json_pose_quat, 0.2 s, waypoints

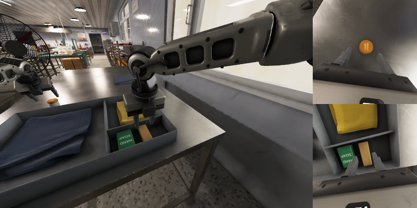R 403 108 85, 17 12 -98, 56 -83 0, 42. L 527 692 77, 40 39 -83, 70 -71 1, 75. Base. Head 10 30. Camera 129 16 326, 85 15 -50, 17 -98 0
{"right": {"position": [0.403, 0.108, 0.085], "rotation": [0.031, -0.950, -0.293, -0.100], "gripper": 0.042}, "left": {"position": [0.527, 0.692, 0.077], "rotation": [0.109, -0.884, -0.364, -0.273], "gripper": 0.075}, "base": [0.000, 0.000, 0.000], "head": [0.175, 0.525]}

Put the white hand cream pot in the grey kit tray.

{"right": {"position": [0.404, 0.104, 0.105], "rotation": [0.029, -0.957, -0.272, -0.101], "gripper": 0.045}}
